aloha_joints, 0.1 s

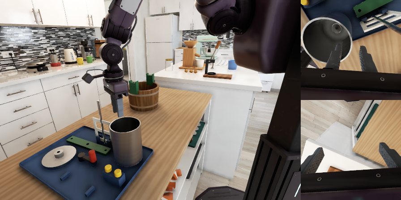R joints 165 12 -130 115 -39 58 -166, 374 -36 426, 0 0 -100, 0 100 0, 110. L joints 35 145 -100 116 -31 21 9, 25 592 182, 1 0 -100, 86 51 0, 34. Torso joints 814. Base. Camera -503 495 440, 92 -4 -38, -6 -100 -3
[0.614, 2.528, -1.750, 2.026, -0.535, 0.360, 0.158, 0.31, 2.873, 0.217, -2.271, 2.016, -0.679, 1.007, -2.902, 1.00, 0.814, 0.000, 0.000, 0.000]

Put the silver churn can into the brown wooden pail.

[0.624, 2.478, -1.773, 2.009, -0.524, 0.325, 0.167, 0.31, 2.872, 0.215, -2.270, 2.014, -0.679, 1.007, -2.901, 1.00, 0.814, 0.000, 0.000, 0.000]
